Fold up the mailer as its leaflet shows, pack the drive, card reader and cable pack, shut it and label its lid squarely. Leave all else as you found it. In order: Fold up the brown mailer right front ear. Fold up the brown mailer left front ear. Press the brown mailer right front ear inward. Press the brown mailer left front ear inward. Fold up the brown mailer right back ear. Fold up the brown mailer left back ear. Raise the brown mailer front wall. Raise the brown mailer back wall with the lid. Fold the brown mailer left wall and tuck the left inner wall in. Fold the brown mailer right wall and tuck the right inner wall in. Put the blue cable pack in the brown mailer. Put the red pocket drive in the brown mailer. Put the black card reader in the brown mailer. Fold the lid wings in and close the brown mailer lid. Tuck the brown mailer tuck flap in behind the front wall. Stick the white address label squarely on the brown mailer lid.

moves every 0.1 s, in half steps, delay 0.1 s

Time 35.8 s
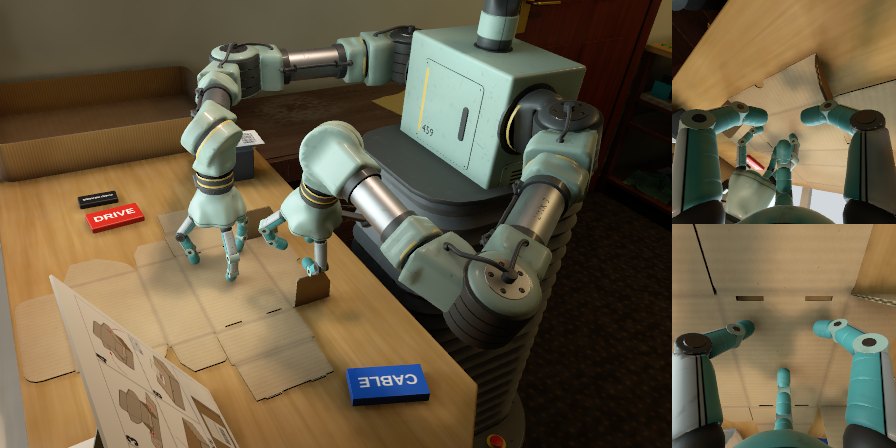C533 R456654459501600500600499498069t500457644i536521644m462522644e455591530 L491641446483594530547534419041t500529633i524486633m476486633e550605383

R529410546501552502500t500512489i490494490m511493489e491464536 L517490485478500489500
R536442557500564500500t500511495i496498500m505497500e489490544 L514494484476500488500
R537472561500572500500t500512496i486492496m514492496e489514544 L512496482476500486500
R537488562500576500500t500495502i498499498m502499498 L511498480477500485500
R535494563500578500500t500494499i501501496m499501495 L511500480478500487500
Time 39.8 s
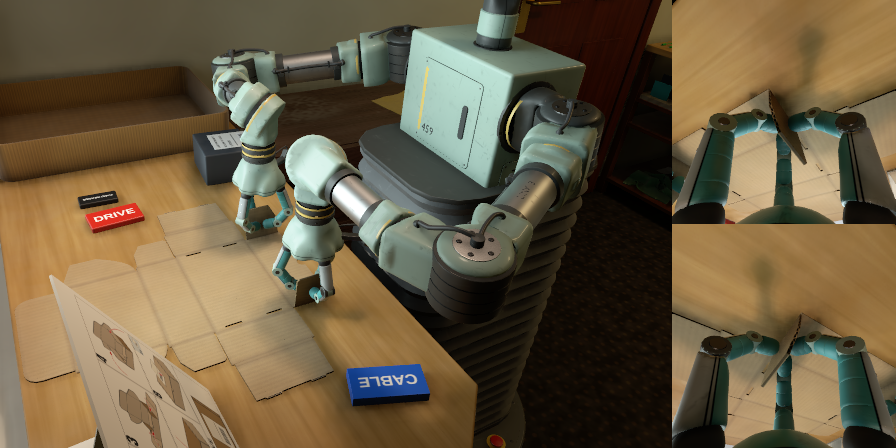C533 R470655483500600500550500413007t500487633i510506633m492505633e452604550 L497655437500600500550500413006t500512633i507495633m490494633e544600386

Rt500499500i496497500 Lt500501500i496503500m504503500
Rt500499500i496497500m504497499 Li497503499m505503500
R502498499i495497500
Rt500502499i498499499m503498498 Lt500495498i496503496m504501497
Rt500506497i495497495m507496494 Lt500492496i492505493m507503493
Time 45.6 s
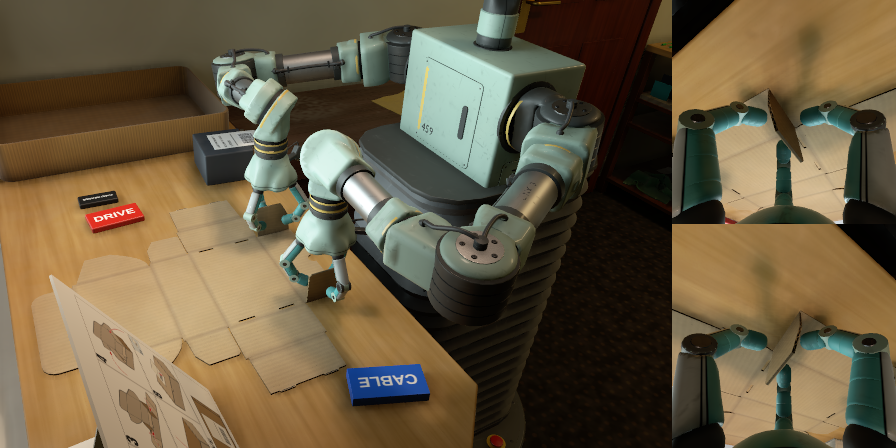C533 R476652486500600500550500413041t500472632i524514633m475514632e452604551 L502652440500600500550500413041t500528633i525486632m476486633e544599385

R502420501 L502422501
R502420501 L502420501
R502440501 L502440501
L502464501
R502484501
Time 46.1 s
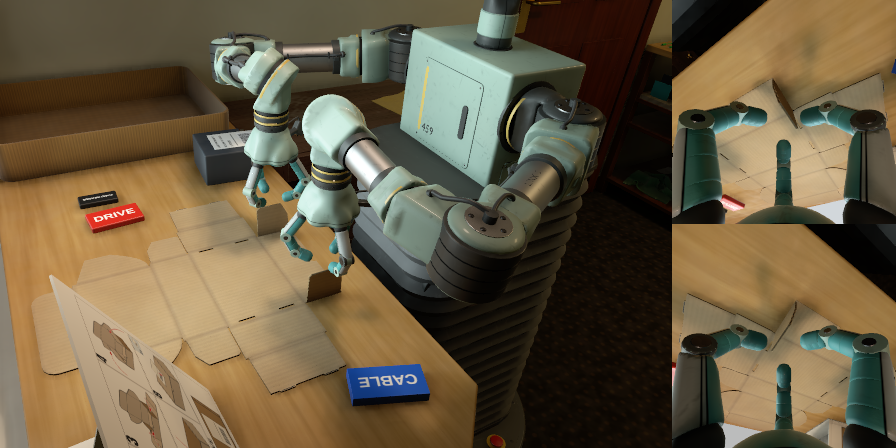C533 R476640486500600499550500413041t500472632i525514633m475514632e451595550 L502640440500600500550500413041t500528633i525486632m476486633e544591385

hold
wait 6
R503498503
hold
hold
hold
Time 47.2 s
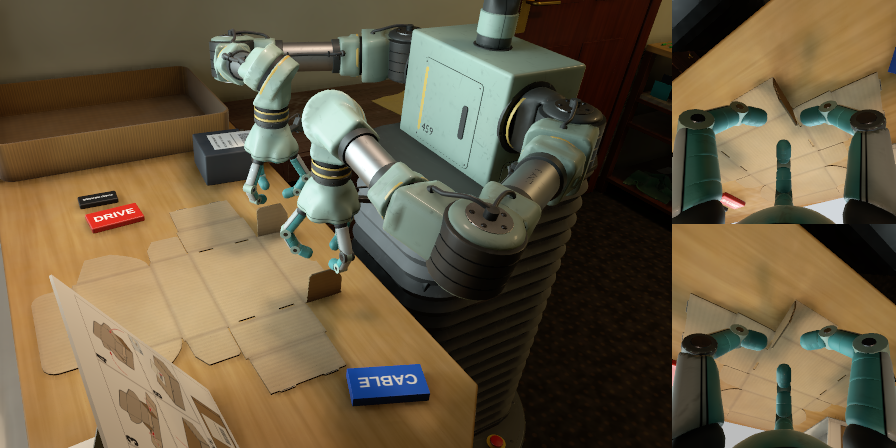C533 R476639486500600500550500413041t500472632i525514633m475514632e451595550 L502639440500600500550500413041t500528633i525486632m476486633e543591385

hold
R473498514498500499500 L481498499t500505502i506496505m493496505
R439498529495500497500 L458500497t500510509i510494512m489494512
R403496547492502494500 L430502494t500516513i514492513m485492513
R380496561490502492500 L412502495i510494509
R365496567488502493500 L403504493
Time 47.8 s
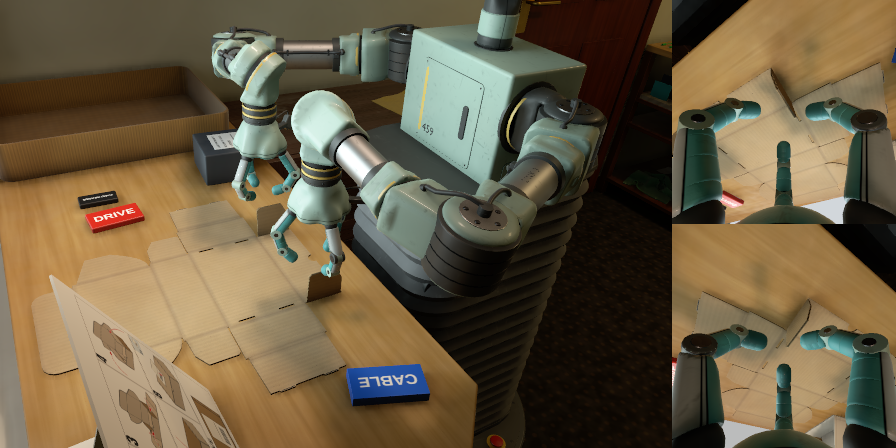C533 R466639490502600497549496413041t500472632i525514633m475514632e451594562 L495640440500600500550500413068t500541643i536479644m463479645e539590388

R361496570486500493500 L400508491
R372496563486500495500 L411524491
R392496554489500497500 L426542493t500502500
R429496536 L453558494
L476562496
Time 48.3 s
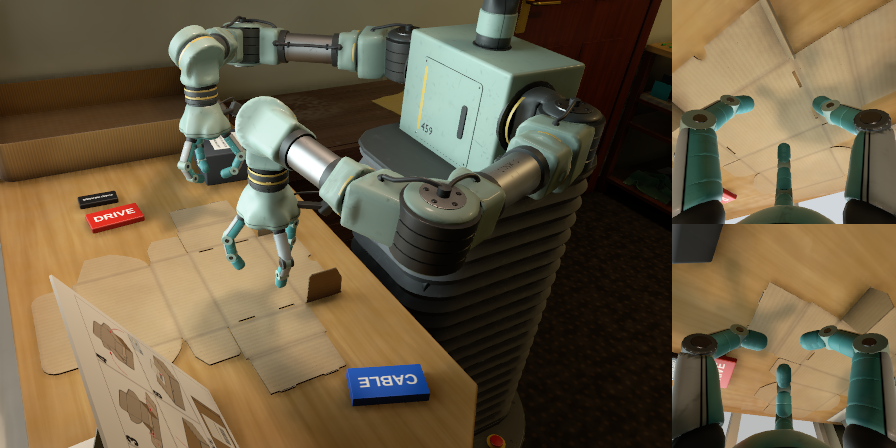C533 R441639502507599489549487414041t500472632i525514633m475514632e453594577 L477644438501600500550500413076t500545646i540477646m460477646e531592395

R488496507 L493556498
L502544499
L504534499
L502528499
L502524499500502500500
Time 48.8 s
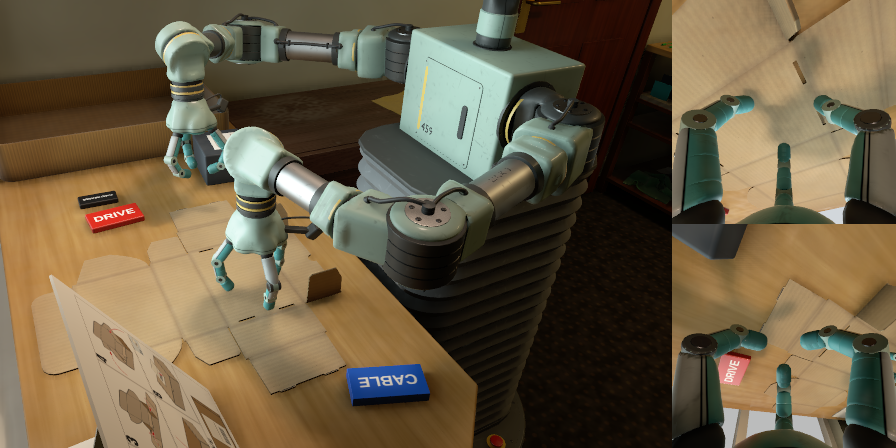C533 R438639504507599488549486414041t500472632i525514633m475514632e453594578 L475654438500600500550500413076t500546647i540477646m460477646e531598395

L502520499
L502516501
L504514501
L504514499i500500501
hold
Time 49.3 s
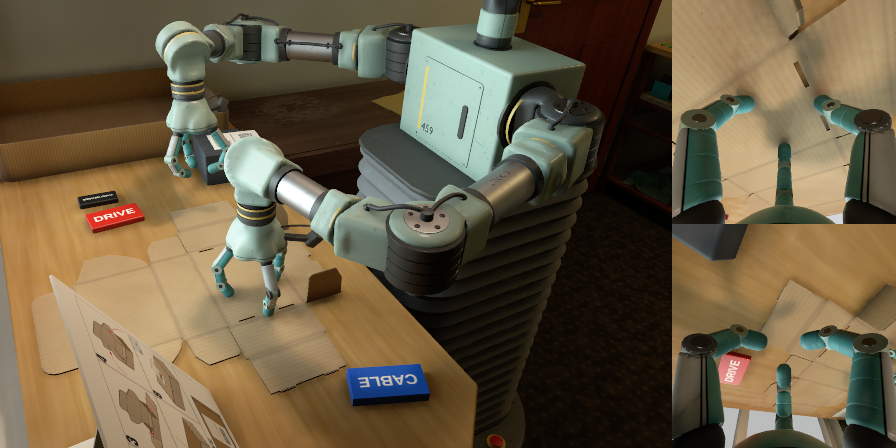C533 R438639504507599488549486414041t500472632i525514633m475514632e453594577 L475657438500600500549500413076t500546647i540477646m460478646e531599396

hold
Lm501499501
hold
R503498495
Lt500499500i500499502m501498501
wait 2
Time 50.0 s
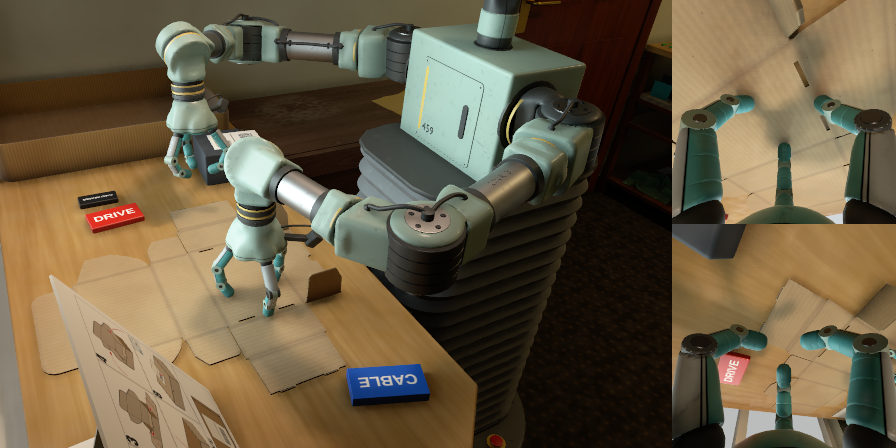C533 R438639504507599488549486414041t500472632i525514633m475514632e453594577 L475657438500600501549501413076t500546647i540477646m460478646e531599396

hold
R502534499 Lm500498501
R502570499
R500600500
R500608500
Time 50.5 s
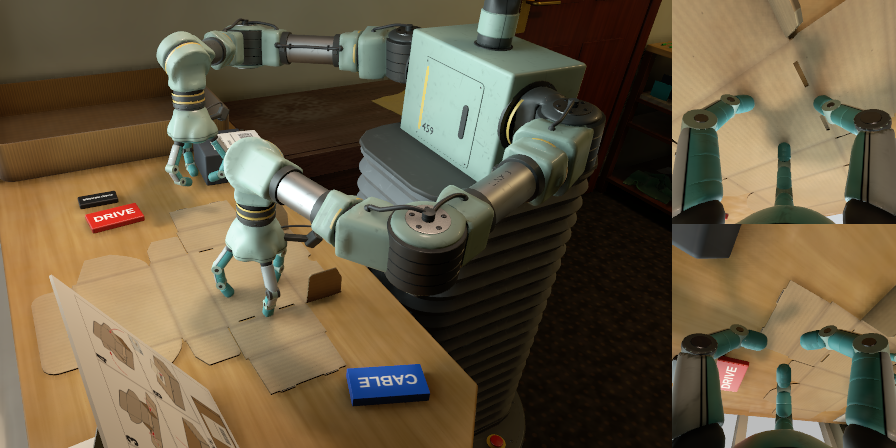C533 R438647504507599488549486414041t500472632i525514633m475514632e454599577 L475657438500600501549501413076t500546647i540477647m460477647e531599396

R501590498
R505566495
R506536490 Lm500497501
R509518487
R510504485
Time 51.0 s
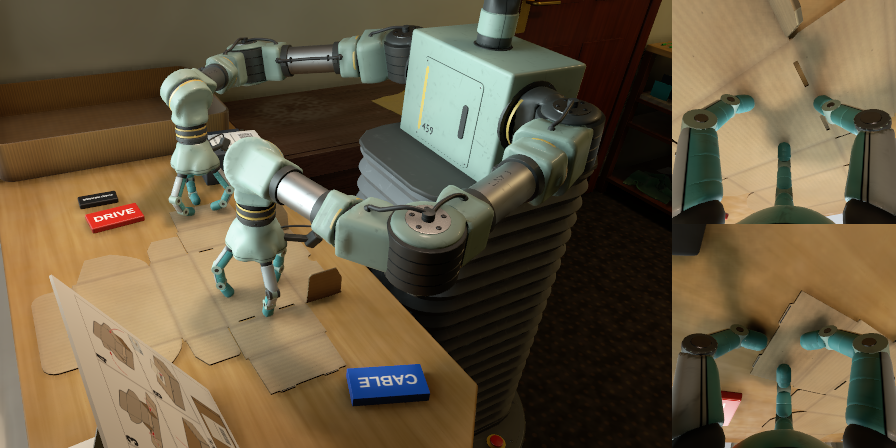C533 R438660502507599488549486414041t500472632i525514633m475514632e455606577 L475657438500600501549501413076t500546647i540477647m460478647e531599395

R510500485 Li499498501
R508498490t500500501 L504516501
R506496492 Lm499497500
R505492495497500497500t500502501
R505486495493500496500t500503500 Lm499496500
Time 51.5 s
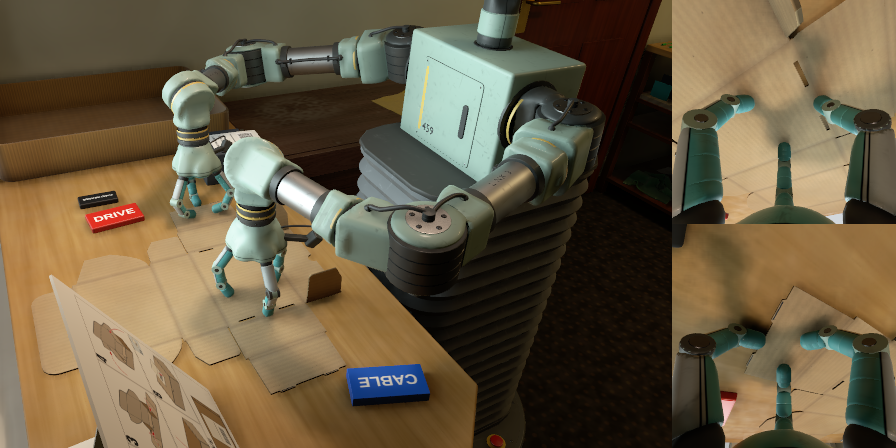C533 R439660501507599488548486414042t500469633i525514633m475514632e454606576 L475657438500600501549501413076t500546647i540477647m460478647e531599395

R505480495488500493500t500504500
R505474497485500491500t500505499
R505468495483500490500t500506498 Lt500500501
R506466492483500490500t500507497
R508464490483500490500t500508496
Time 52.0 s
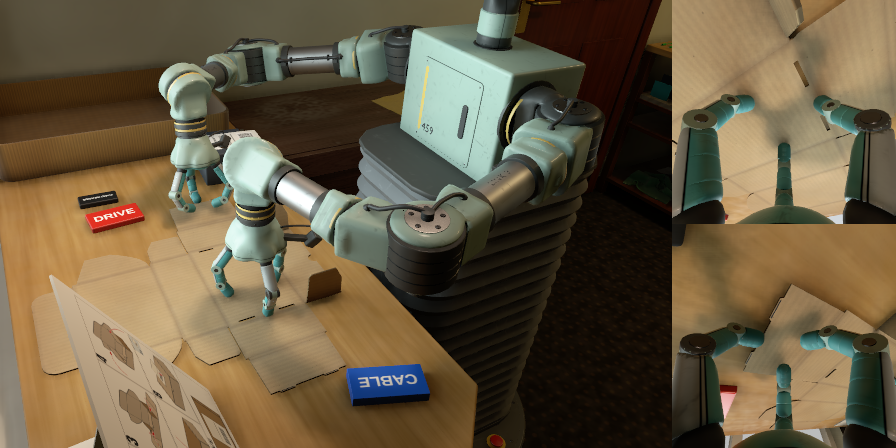C533 R439656501512597479547476415043t500468635i525514633m475514632e455607579 L475657438500600501549501413076t500546647i540477647m460477646e531599396

R510464485483498490500t500509496 Lm499497501
R514464482483498492500t500509496
R515466477485498491500t500509496 Lt500500499i499497501
R516470475488498493500t500509497
R518472473 Li500496501
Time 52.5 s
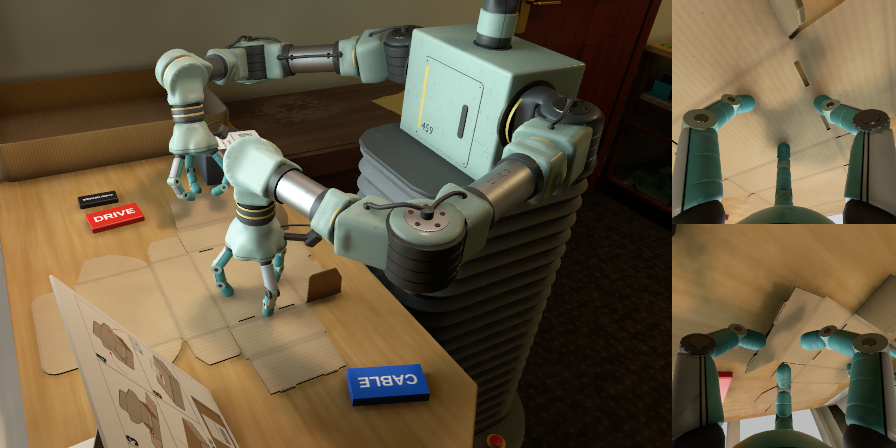C533 R440649499517594470546465418040t500472630i525514633m475514632e456606581 L475657438500600501549501413076t500546647i540478647m460477647e531599396

R519476470495500495500
R520478468t500504501
R520480466498500499500t500501503
R518480468t500498504
R509484487502498501500t500496505 Lm499498501
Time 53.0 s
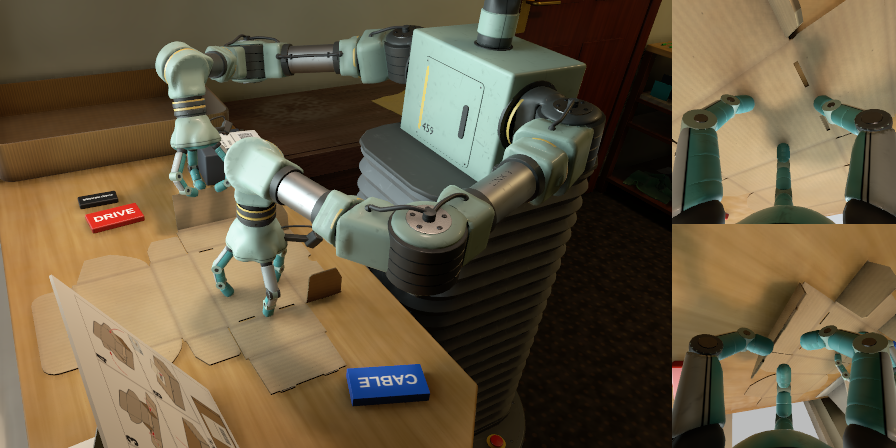C533 R444644493518593468545463419036t500479629i525514633m475514632e454605577 L475657438500600501549501413076t500546646i540477646m460476646e531599395

R495488512507500504500t500495504 Li500496501m499499501
R483488536515500509500t500495504 Lt500500501
R476484548522500513500t500496502
R479484539520500511500t500498500
Rt500499499 Lm499500501
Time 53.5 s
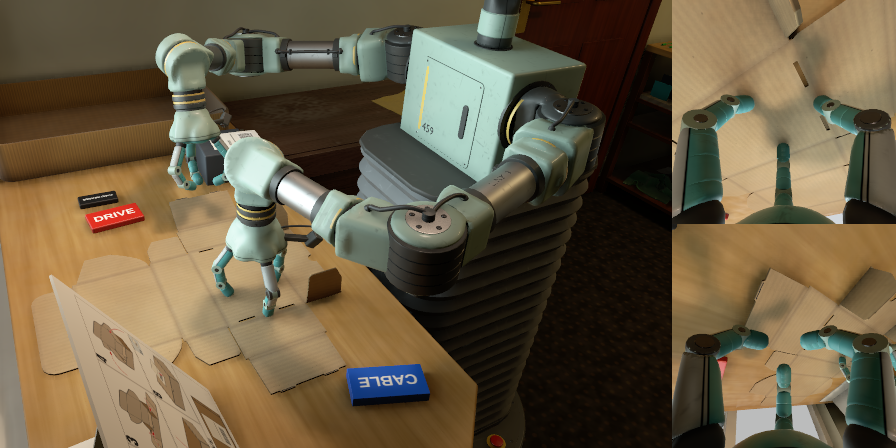C533 R440641499512597477547474416040t500472634i525514633m475514632e454600578 L475657438500600500549501413076t500546647i540477646m460476647e531599396

hold
Rt500500499
hold
R502498499 Lm499500501
R499498496
R491500475502500501500 Lm499501501
R481502451505500503500
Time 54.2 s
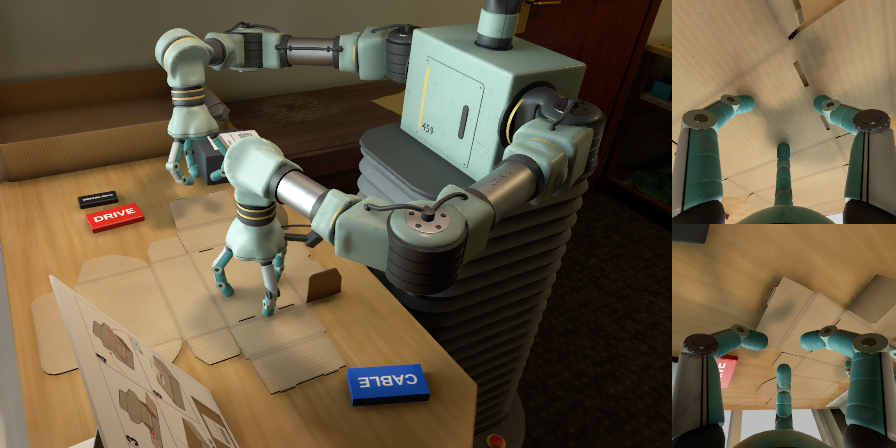C533 R440641500512597479547476415040t500472633i525514633m475514632e454598577 L475657438500600500549501413076t500546647i540477646m460476647e531599396

R469502421507500504500
R459504399509500504500 Lt500500499
R456506388510500506500 Lm499501500
R453512386510500508500
R462538405508500506500 Li500495501
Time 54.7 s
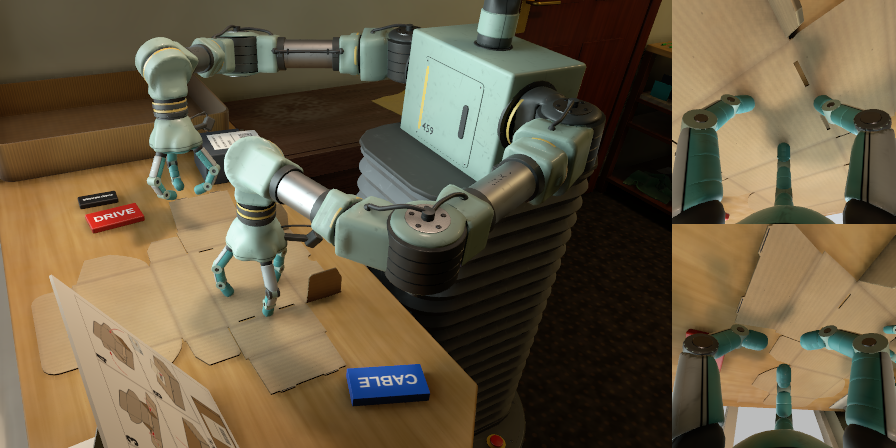C533 R432642483510598484548482414040t500472633i525514633m475514632e451595555 L475657438499600501548501412076t500546646i540477646m460477647e531599396

R471566429506500507500
R483584459 Lt500500501
R492586479
R498568492
R503550495500500500500
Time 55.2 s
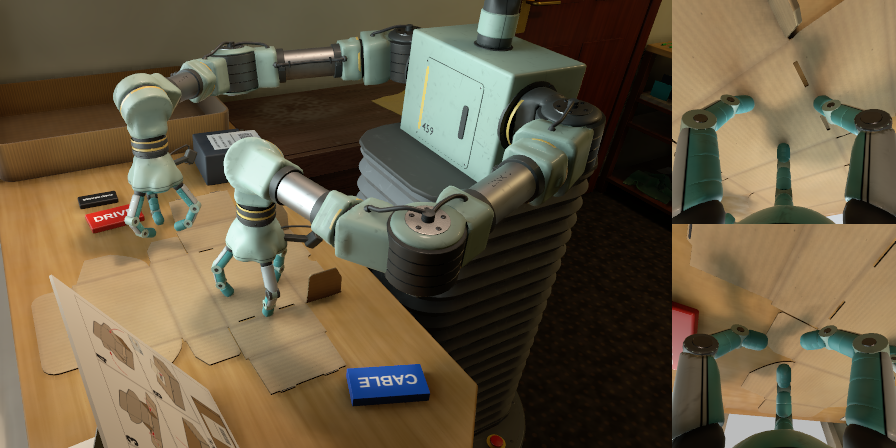C533 R427656472507599488549486414040t500472633i525514633m475514632e452602543 L475657438500600501548501412076t500546647i540477646m460476646e531599396

R506528492 Lm499502501
R507512488
R509504487
R510500489
R508494492493500496500
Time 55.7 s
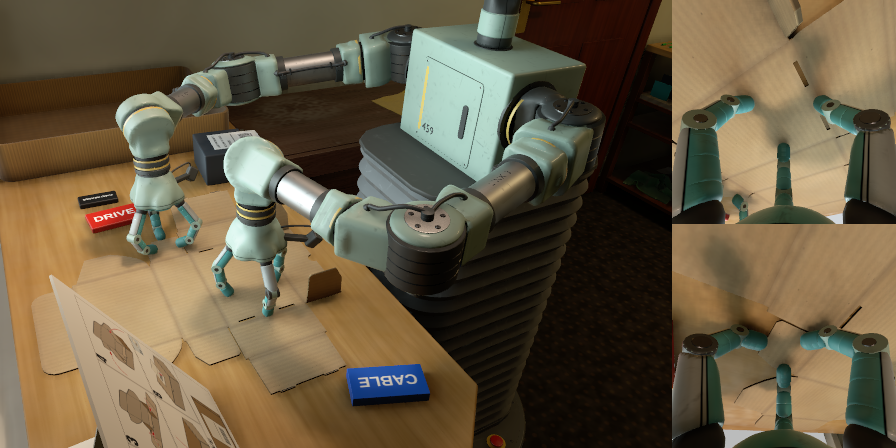C533 R428660470507599488548486414041t500471632i525514633m475514632e453604542 L475657438500600500548501412076t500546647i540477646m460477647e531599396

R506488492485500491500
R505482495480500489500
R505474495478500489500t500504499
R507466494478500489500t500505498
R510458489480500489500t500506498
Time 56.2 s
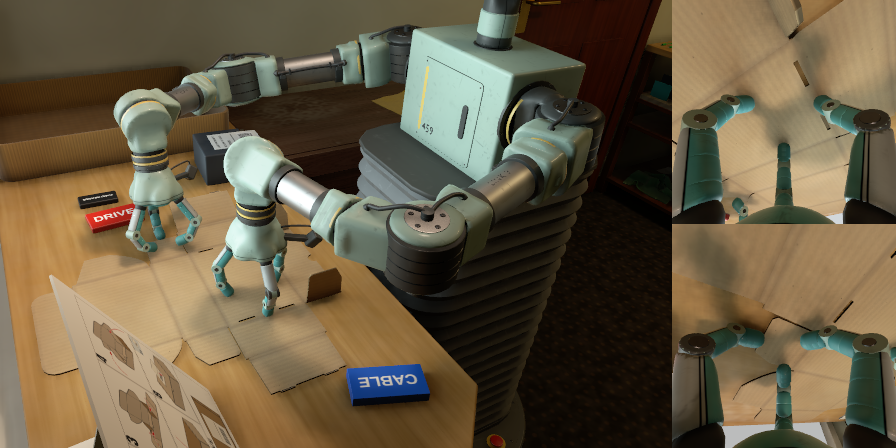C533 R428658470512597479547476415043t500468634i525514633m475514632e453605546 L475657438500600500548501412076t500546647i540477646m460477647e531599396

R514454482485498491500t500507497 Li501495502
R519450472490498492500t500508497 Lt500500499
R527448462 Li501494501
R532452450t500508498 Lm500501500
R538462440495500495500t500507499
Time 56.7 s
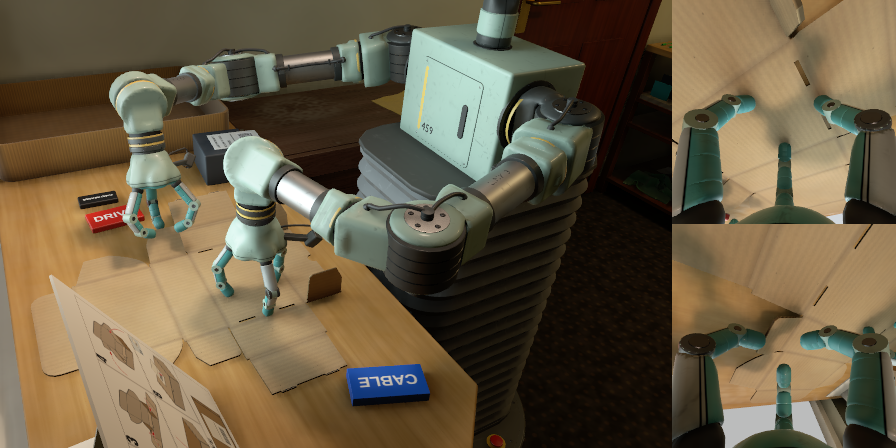C533 R430648466516594471546467418040t500472631i525514633m475514632e452602544 L475657438500600501548501412076t500546646i539478647m460478647e531599395

R541474435493500496500 Li502493501
R542488433493500496500t500500502 Lt500500501m500501501
R540502433t500498503 Lm500501501
R538516440t500496503e515522448
R532530448t500495503e516528452
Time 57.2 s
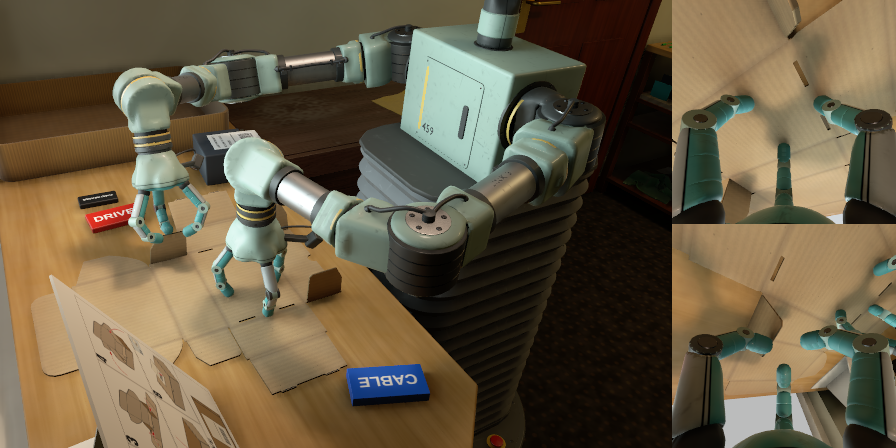C533 R438645453518593468546463419037t500477631i525514633m475514632e454602535 L475657438499600501548501412076t500546647i540477646m460477647e531599396

R525540460t500495502e517536462
R517544471t500495502e515532471
R511540480
R508536490 Li502494502
R506530492
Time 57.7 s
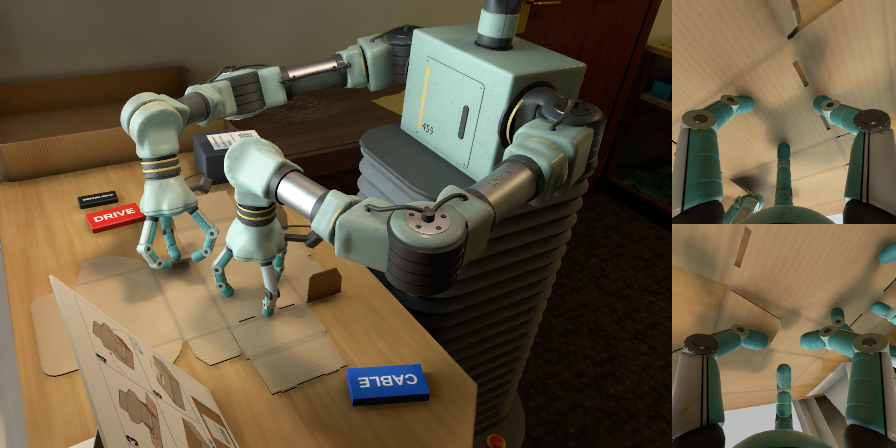C533 R442653446518593468545463419041t500471633i525514633m475514632e456608530 L475657438500600501548501412076t500546647i540477646m460477647e531599396

R505524495t500499500 Lt500501500
R503504497
R501480502t500499499
R497456511 Li502494501m500502500
R489440522 L504516501
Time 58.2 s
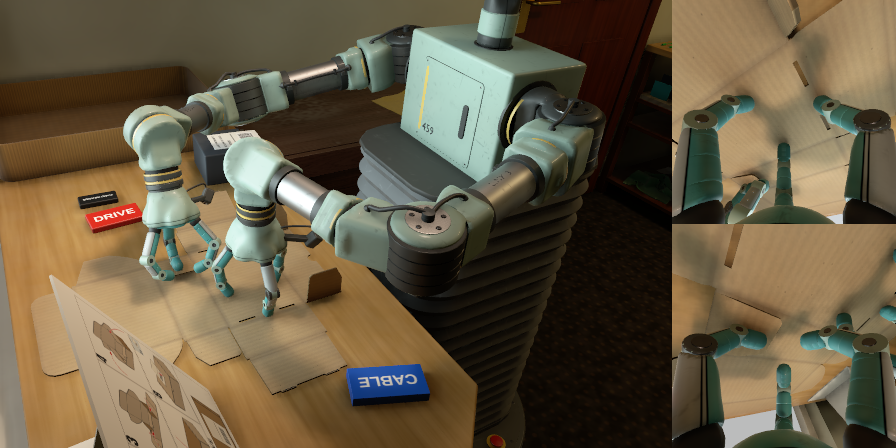C533 R442654445518593468545463419041t500470633i525514633m475514632e457608530 L475657438500600501548501412076t500546647i540477647m460477647e531599396

R482430534t500501500
R478426541
R482444534
R491466521t500501500 Lt500502500
hold
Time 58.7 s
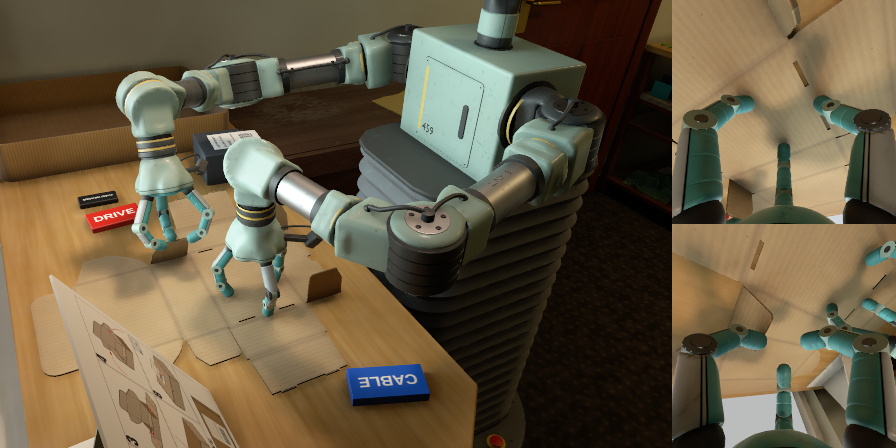C533 R439642452518593467545463419041t500471633i525514633m475514632e454601535 L475657438500600501548501412076t500546647i540477647m460477646e531599396

hold
Li503494501
hold
hold
hold
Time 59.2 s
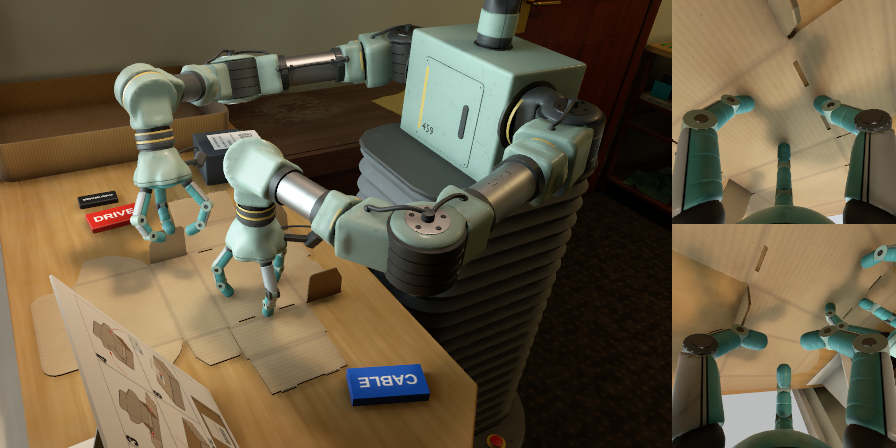C533 R438641452518593467545463419040t500472633i525514633m475514632e454601535 L475657438500600501548501412076t500546646i540477647m460477646e531599396

Lm501502501
R501498502
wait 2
R516492498503486503500t500495503i507504506m493504506 L504508501t500493495i493503493m507505493
R534484495505472509500t500490510i513508514m487508514 L504502501t500489490i490506489m511506488
R550480493508456514500t500477513i520512513m480511513 L504488501t500488489i488507487m511506488
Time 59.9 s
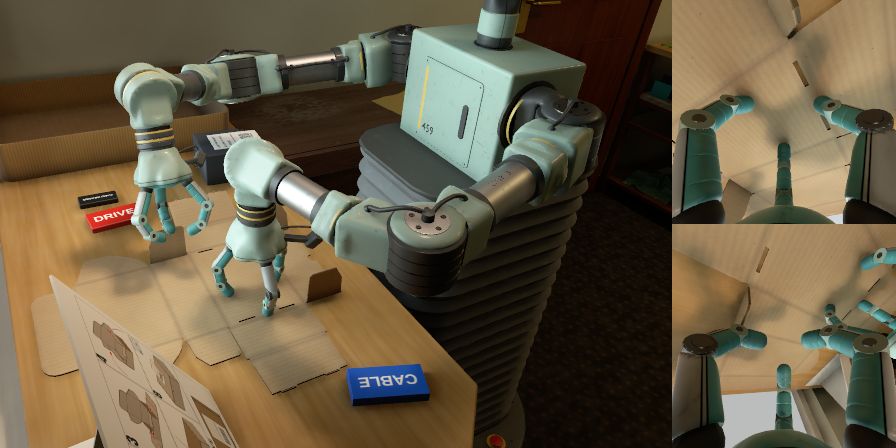C533 R440641452519593469551464422052t500467636i530517639m470517638e454599535 L475658438500600501548500413064t500541642i535479641m466481641e531599396

R559480495511444520500i515509508m485509508 L504468501t500496498i492505493m507504493
R560486501512438522500t500487505 L503442497t500490497i489507497m511506497
R555494506514434523500 L498426486501500502500t500502502i498501498m502501498
R551502513514432523500 L485428450505500503500t500496495i498501498m501501498
R548508518514432523500 L470444411510500506500t500494496i493504494m507504494
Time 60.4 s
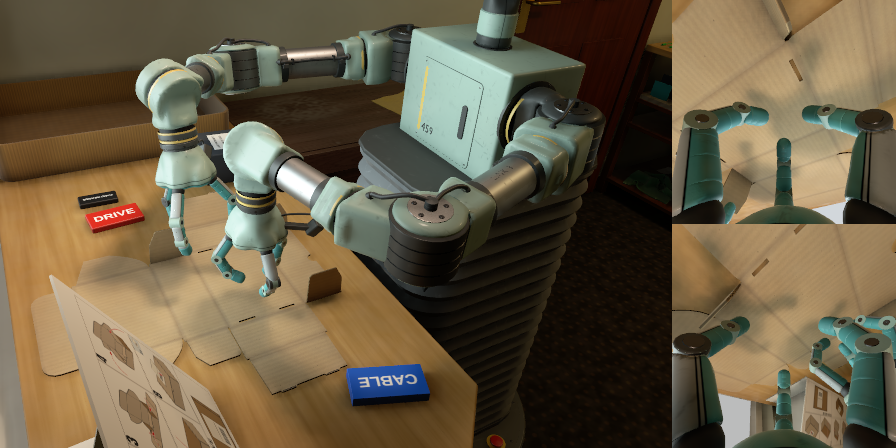C533 R450639452514598484582479447088t500448647i545526647m455526646e454592530 L474648435499600501549501413044t500533637i524486633m476486633e532593394

R548510524514432521500 L461464376514498507500t500486495i482510488m518511488
R549512528514434521500 L457476362515500509500t500501501i501499501m499499501
R549522535514436521500 L461484370515500509500t500503499
R545536538511440520500 L466490389511500510500
R533554537510456514500 L478492427508500506500
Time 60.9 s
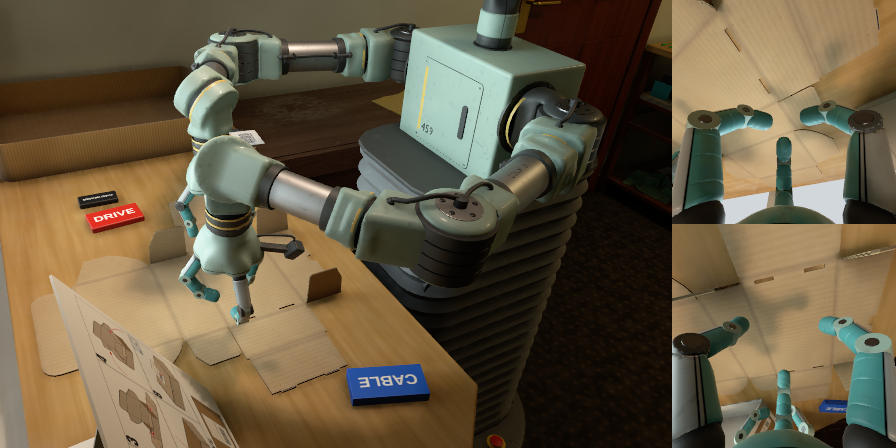C533 R459643458503600498599496488088t500448647i545526647m455526646e454588530 L466643411495599511549512413038t500529633i522487632m477487632e538590389

R516564531
R506562521 Li501500500
R503552512
R502538506
R503530503 L502498501
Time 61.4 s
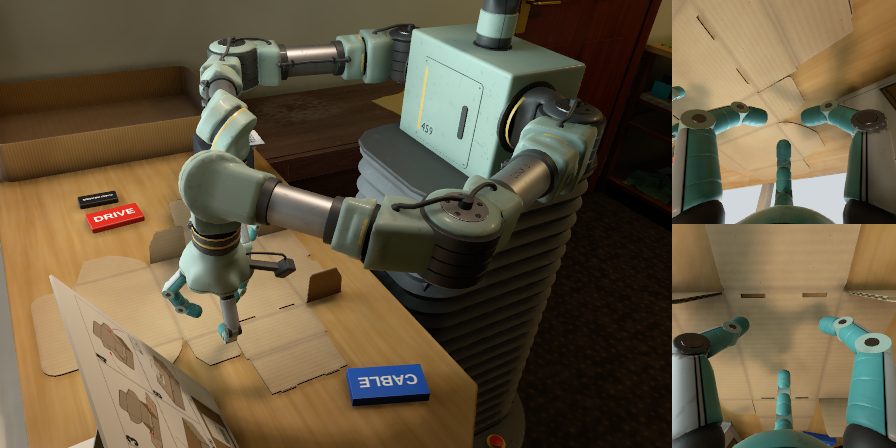C533 R461654462500600501600500498088t500448647i545526647m455526646e454593532 L464643406493599512548514414041t500529632i524486633m476486633e538590389

R502526501
R502524501
R502522501
R501526502
R501526502
